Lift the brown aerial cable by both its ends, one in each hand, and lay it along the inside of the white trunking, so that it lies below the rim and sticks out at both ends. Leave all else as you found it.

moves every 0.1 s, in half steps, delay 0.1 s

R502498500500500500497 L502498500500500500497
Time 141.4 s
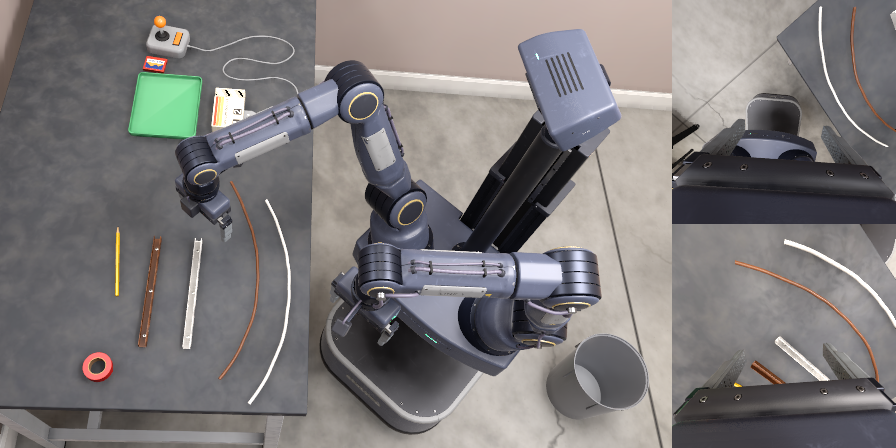C562 R468812409500600500574500433110e538737441 L546791349500600500426500567110e624733350

R505498505500496500500 L492500499
R508500513500490500487 L479504495497498504487
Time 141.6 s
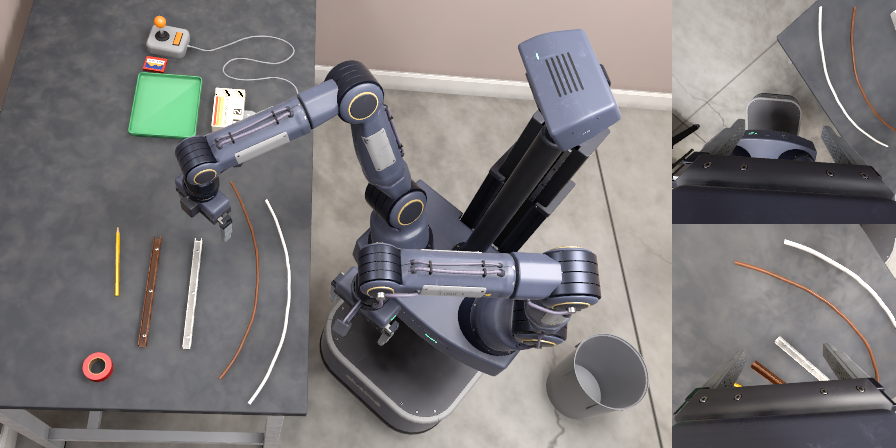C562 R468812409500600500574500433110e538737441 L545791349500600500426500567110e624733350

R514502530500478500500 L451510491493496505500
R519504547500466500489 L421516484491496509489
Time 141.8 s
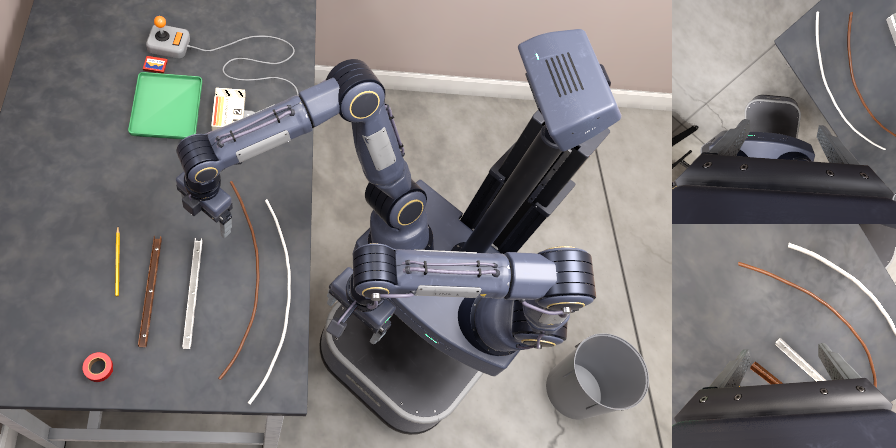C562 R469812411500600500578500437097e538736442 L542791349499600499425500566097e622733350

R522506558500456500500 L400524481488494510500
R524508560500450500489 L394530478486494512489
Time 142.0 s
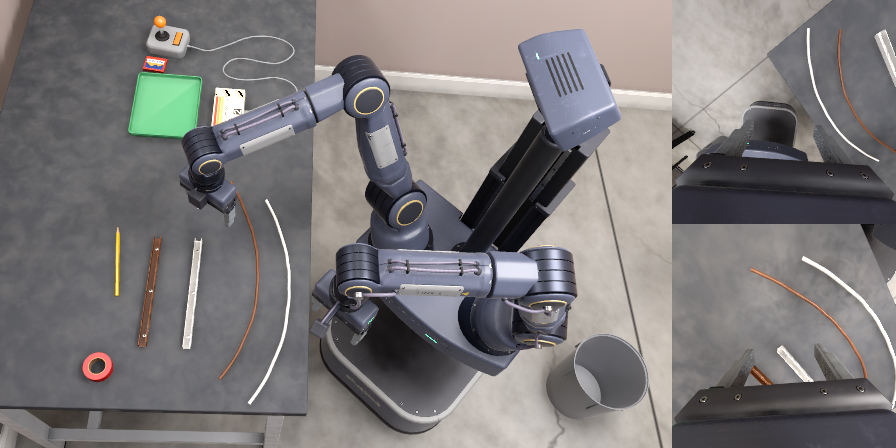C562 R471813416500600500586500448086e541736444 L533793347496600495424500565086e615735351

R526510558500448502500 L396534481486494512500
R524512556500450500489 L402538482486492512489
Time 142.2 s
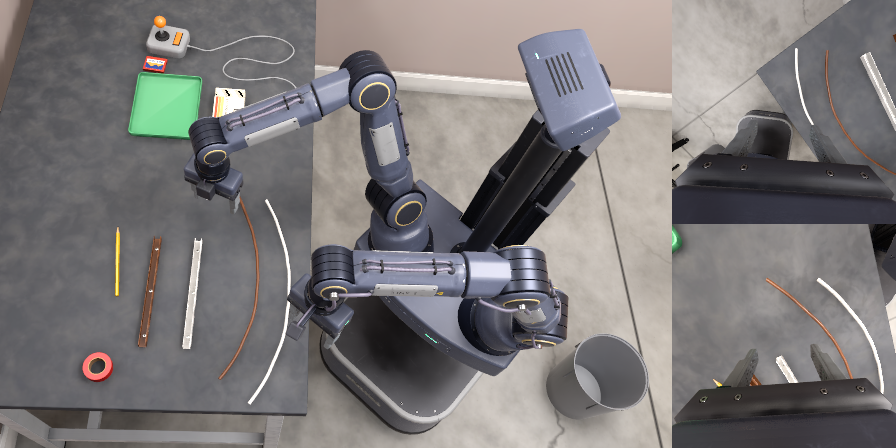C562 R473814423500600500594500465075e544735446 L521797345493599490423501563075e606740353

R523514552500448500500 L406544480486492512500
R521516550500448500489 L410550481486494512489
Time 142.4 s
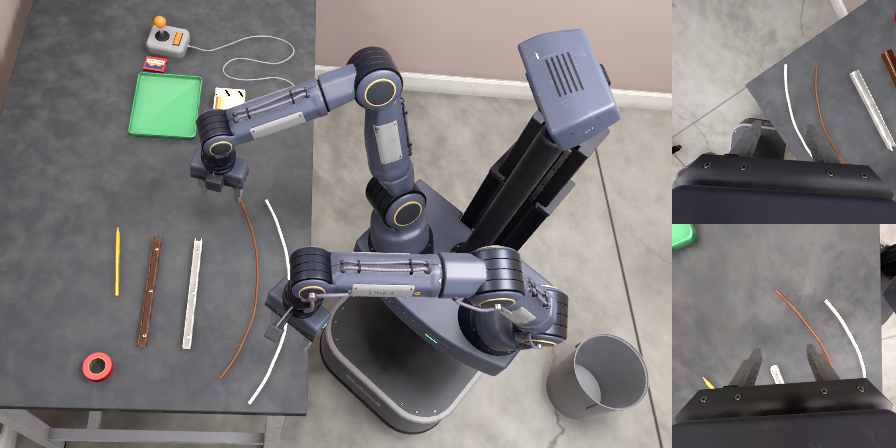C562 R475815428500600500598500483064e547734448 L511801343490598485421501561064e598745354

R521518548502448500500 L416554482486494514500
R520518543502448500491 L421556484486492514491
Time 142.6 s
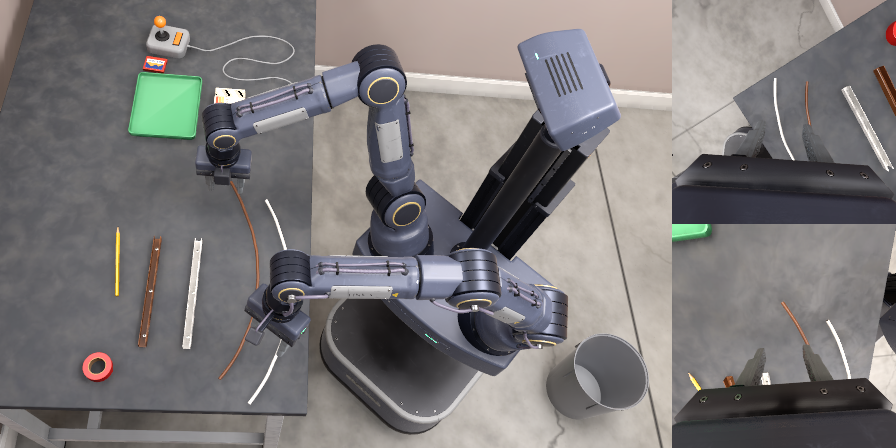C562 R477817433500600500600500501053e549734449 L502806341486597480419501559053e590751356

R518520541500448500500 L427560485486492512500
R515520535500452500496 L437560487486494512496
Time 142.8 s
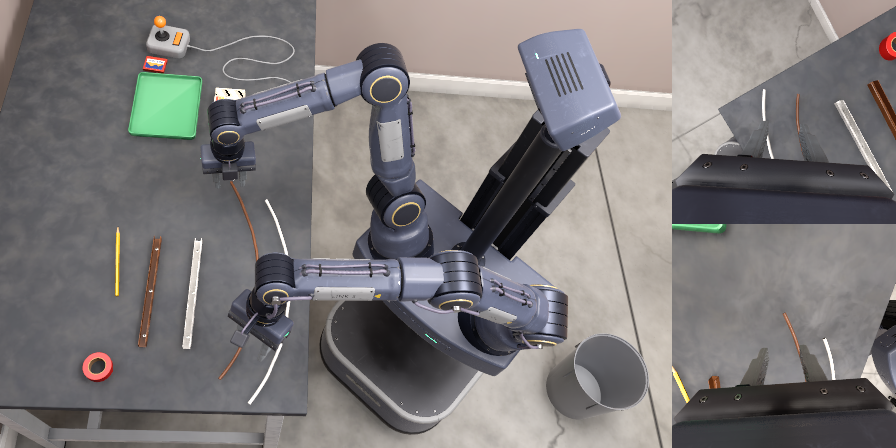C562 R479820438500600500598500520044e551734450 L494813339483595475418500557044e583757357

R512518528500462500500 L453552489488496510500
R510512518500474500500 L471534494491498507500
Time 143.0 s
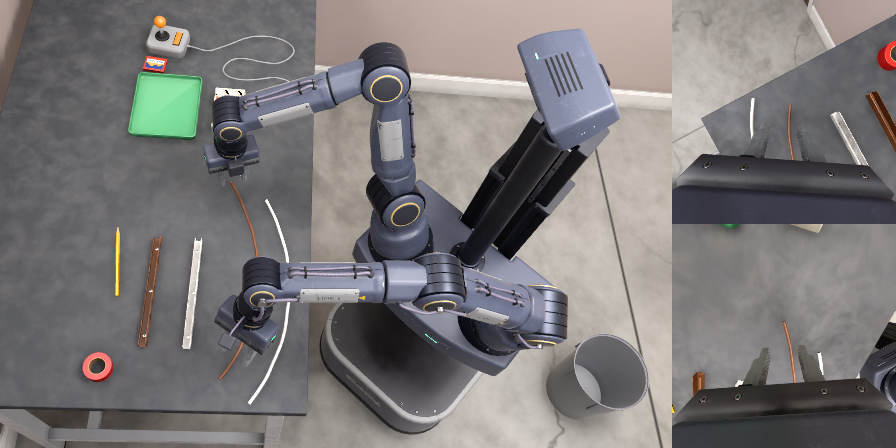C562 R480822441500600500593500536040e552733450 L487819337480593470416500555040e578764359

R505504509500486500500 L486516496495498505500
hold
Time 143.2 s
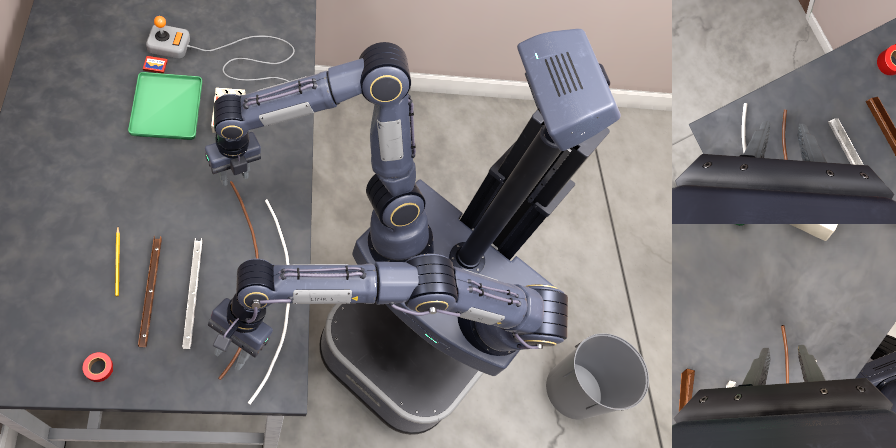C562 R480823443500600500590500543040e552733450 L484822337479592467416500554040e576768360

L502500500
L502498500
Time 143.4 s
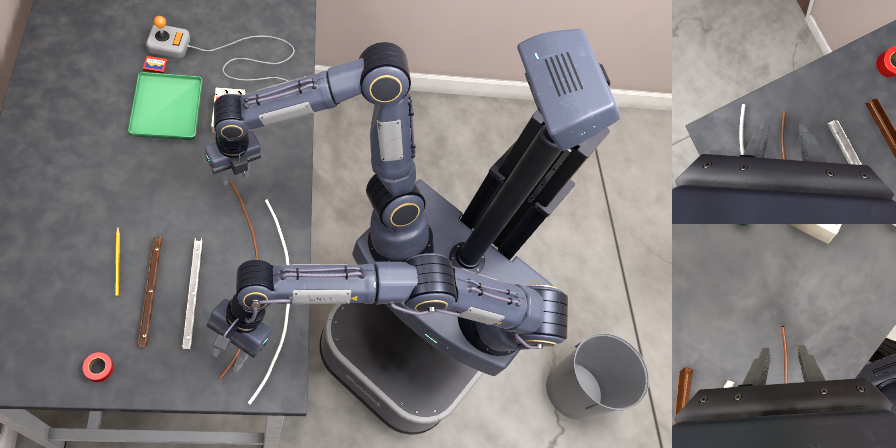C562 R480823443500600500590500545040e552733450 L484823337478592467416500554040e575768360

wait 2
R504498501
R506496499 L506498501
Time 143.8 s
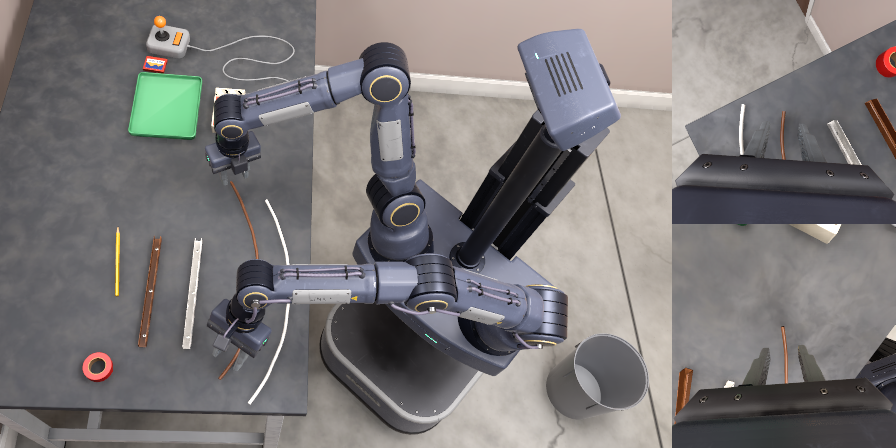C562 R480823443500600500590500544040e552733450 L484823337478592467416499554040e575768360

hold
L504496501
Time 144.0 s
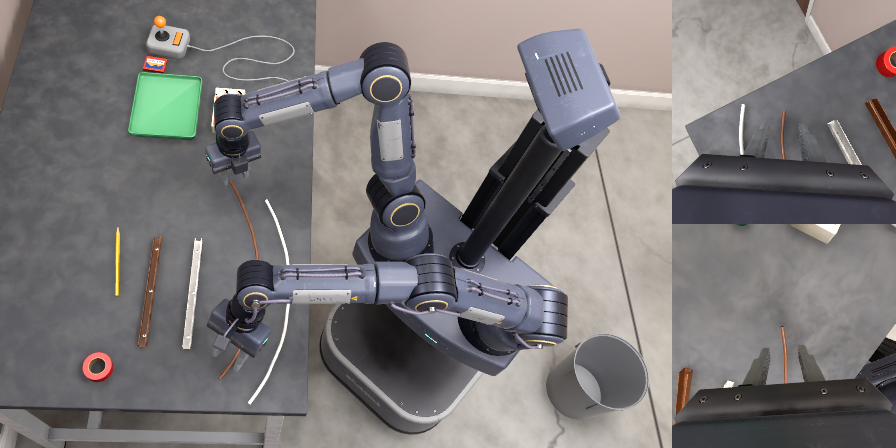C562 R481823443500600500590500544040e552733451 L484823337478592467416499554040e576768360

hold
hold
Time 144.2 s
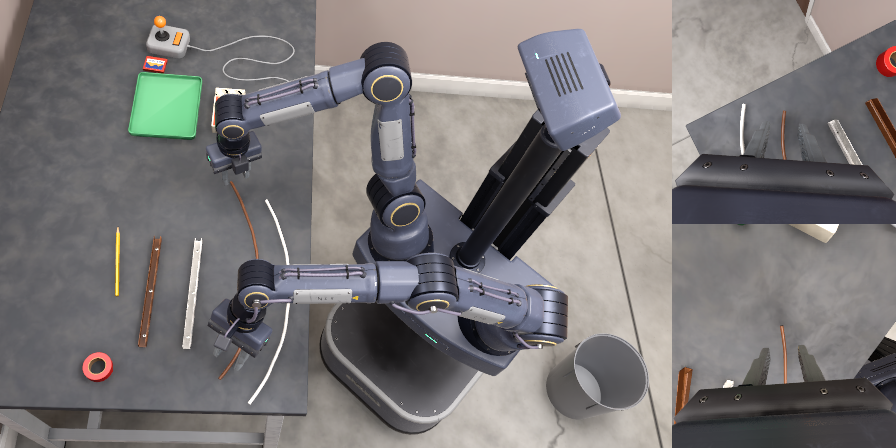C562 R481823443500600500590500544040e552733451 L484822337478592467416499554040e576768360

R502510500500498502492 L503510496500500500492
R502524500500496502488 L499524494500502500488
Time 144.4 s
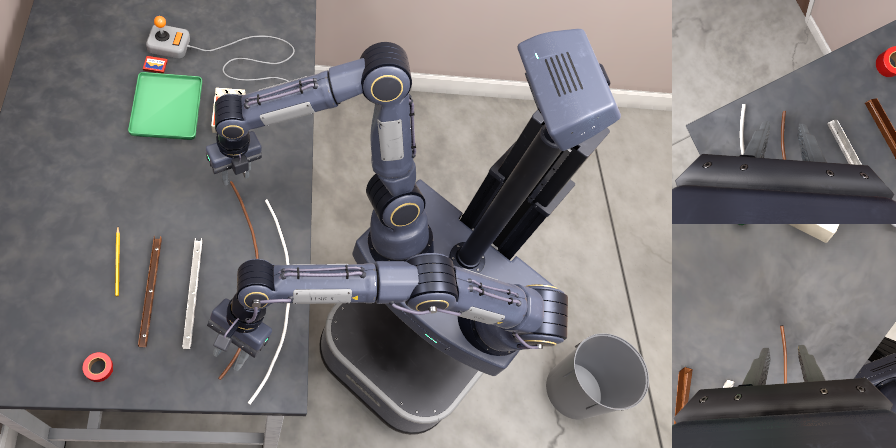C562 R481823443500600500590500544040e552733451 L484822337478592467416499554040e576768360

R502538500 L497538492
R500544500 L495544491
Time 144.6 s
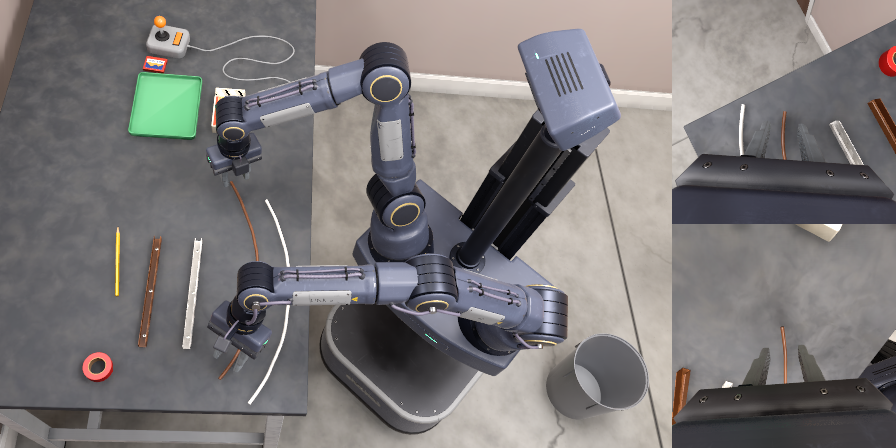C562 R481826443500600500589500546040e552733450 L484825336478592467416500554031e575768360

R502542500 L497542492
R502534500 L499534492
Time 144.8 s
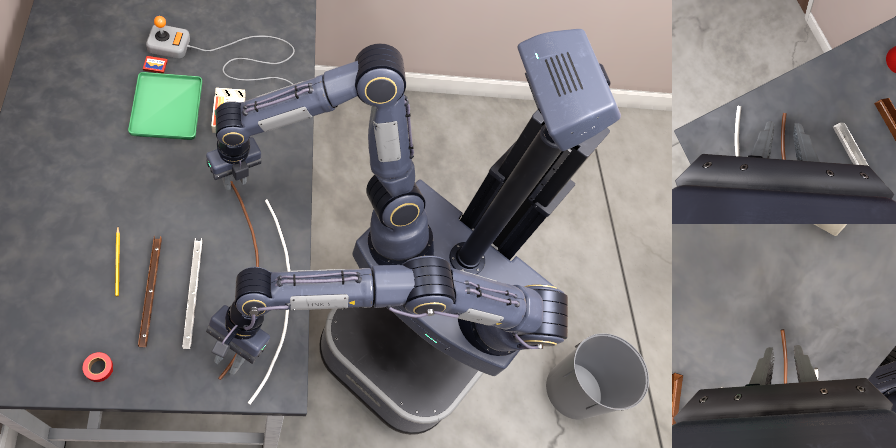C562 R480830443500600500589500546028e549734449 L483830335478592467416500555028e574770359

R502522500 L501522494
R502514500 L500514498
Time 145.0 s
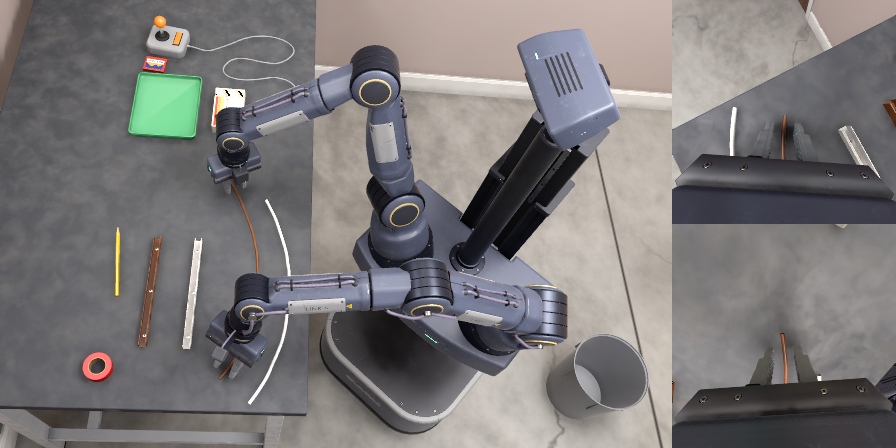C562 R480834443500600500589500546028e547734449 L483834334478592467416500555028e574771359

R504508501 L502506500
L502502500
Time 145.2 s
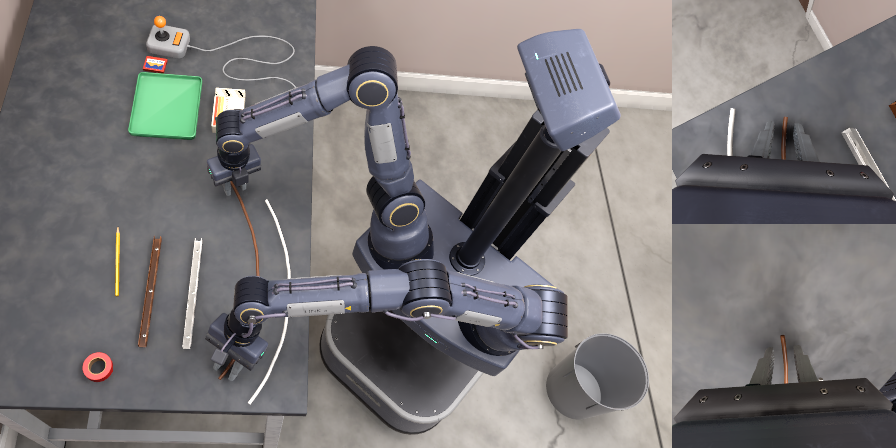C562 R480836443500600500589500546028e546734448 L483835334478592467416500555028e573771359

R502500500
hold
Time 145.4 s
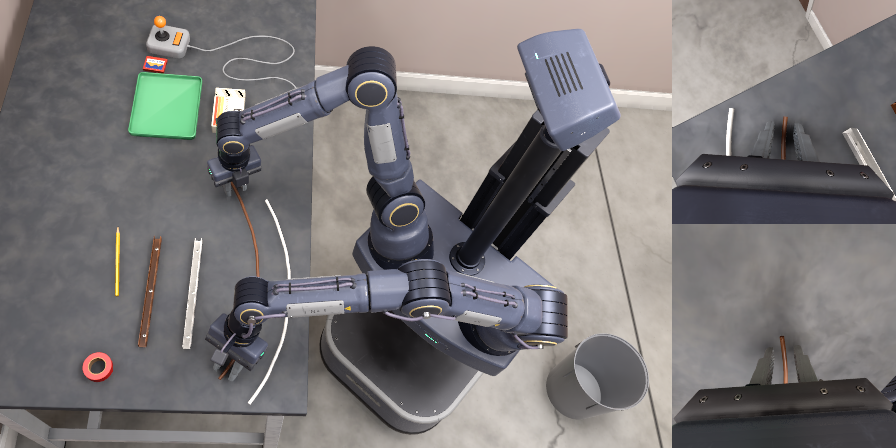C562 R481837443500600500589500546028e546735448 L483836334478592467416500555028e573772359

hold
R502498500500500500472 L502500500500500500472
hold
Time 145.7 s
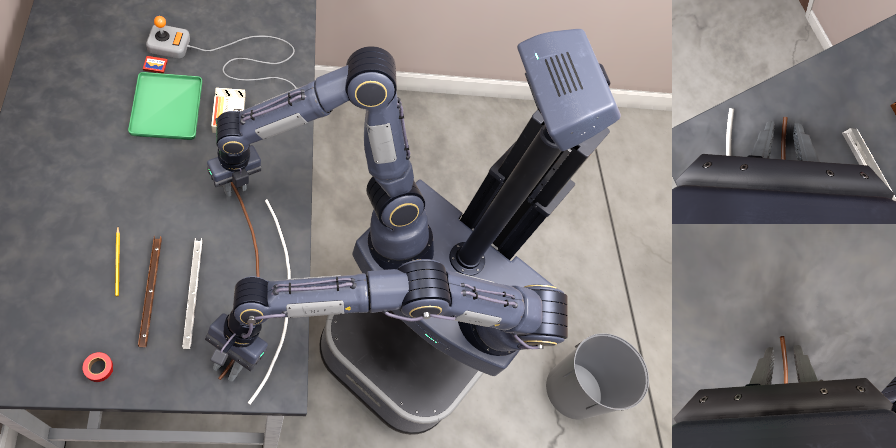C562 R480837443500600500589500546028e546735448 L483836334478592467416500555028e573772359

hold
hold
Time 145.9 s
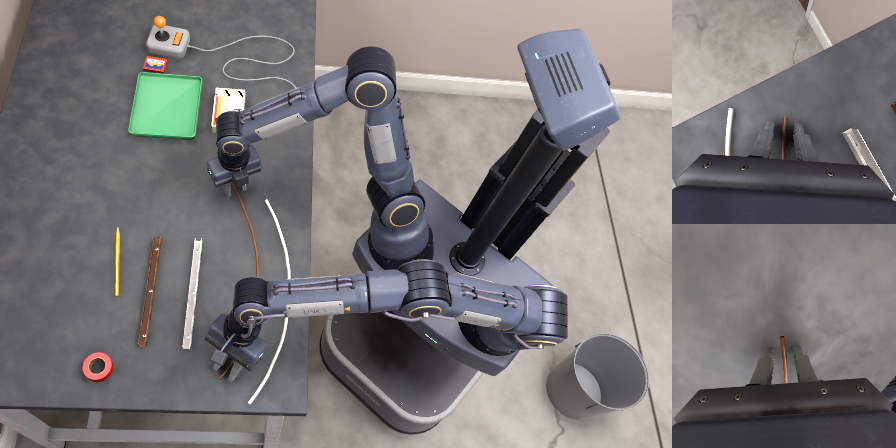C562 R480837443500600500589500546028e546735448 L483836334478592467416500555028e573772359

hold
hold
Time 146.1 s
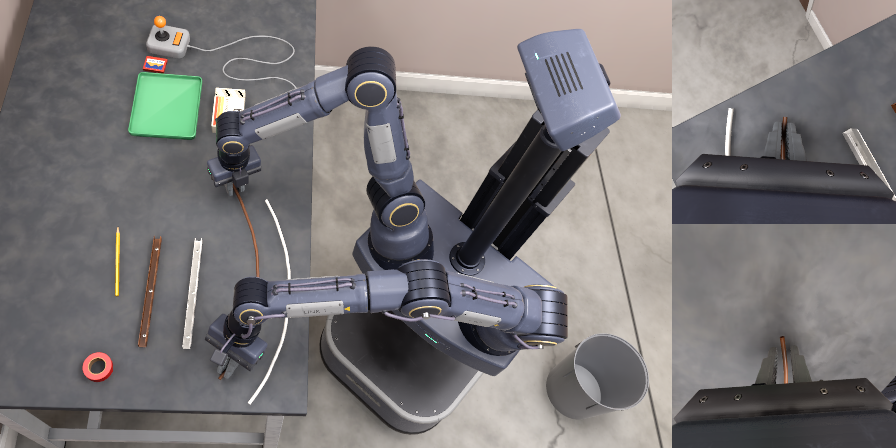C562 R480837443500600500589500546010e546735448 L483836334478592467416500555006e573772359

hold
hold
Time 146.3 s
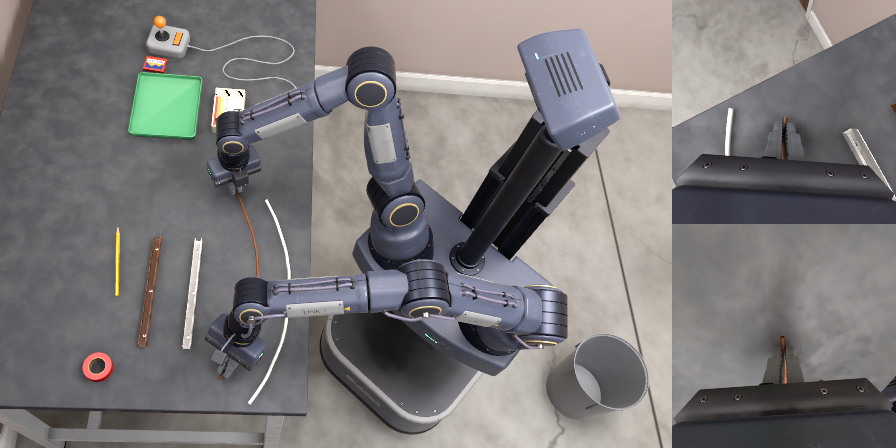C562 R480837443500600500589500546006e546735448 L483836334478592467416500555006e573772359

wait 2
R502484500 L502484500
R500468500 L500468498
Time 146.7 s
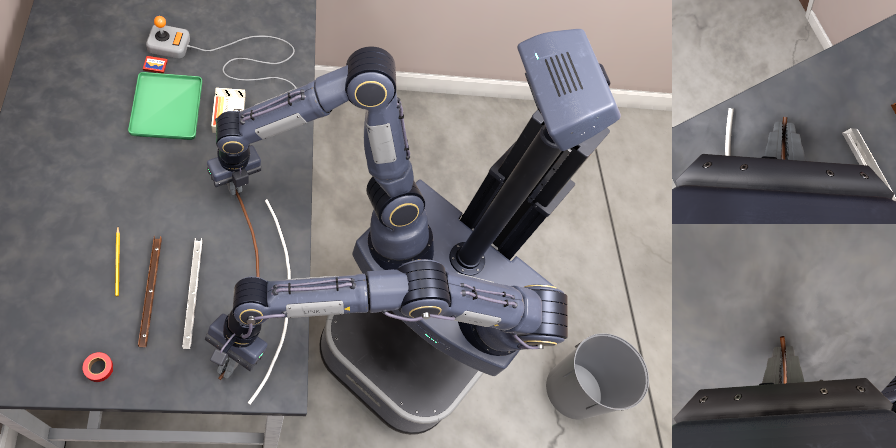C562 R480837443500600500589500546006e546735448 L483836334478592467416500555006e573772359

R494446497500504500500 L495446495501496504500
R486434496500508500500 L487434490504490511500
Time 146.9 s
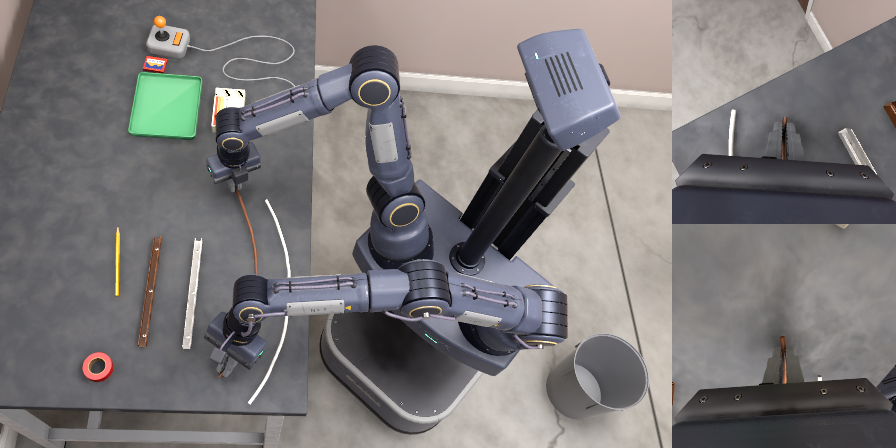C562 R480833443500600500589500546006e547734449 L482832334478592467416499555006e573772359

R479436495500514500500 L478436485506484517500
R479452495500518500500 L475452480507480521500
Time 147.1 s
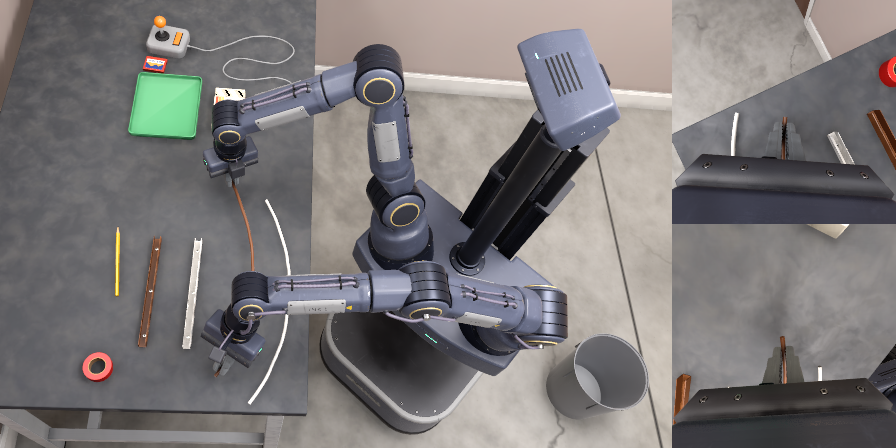C562 R478826443500600500591500542006e549734449 L480825333475591468414494551006e573772358

R477472495500520500500 L473474480507478521500
R476482497500520500500 L472480482507476523500
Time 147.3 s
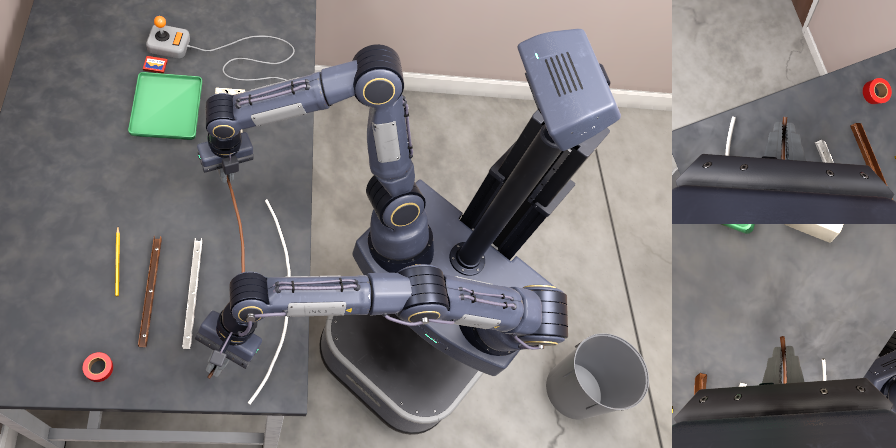C562 R475822442500600500593500536006e549734449 L477821330471590468411487544006e573773357

R478488497500522500500 L472488484507476523500
R480494495500520500500 L474492484507478523500
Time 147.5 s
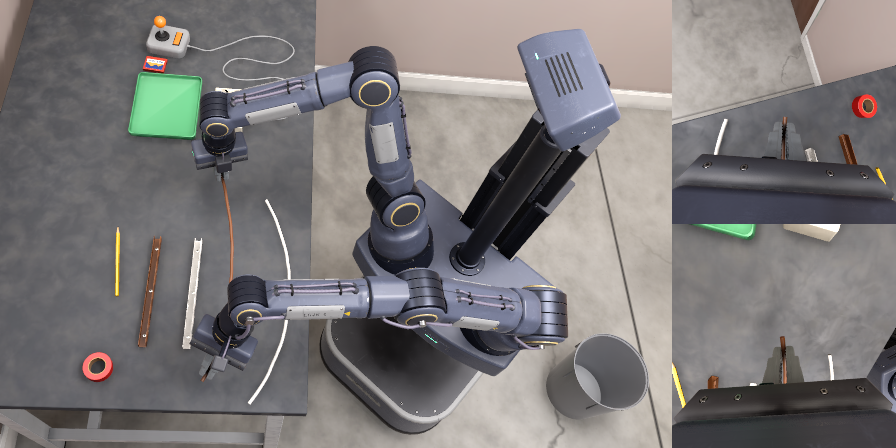C562 R473820442500600500596500529006e547734449 L474819329466588467409478535006e572775356

R479498493500520500500 L476498484507478523500
R479502493500520500500 L476502484507478523500
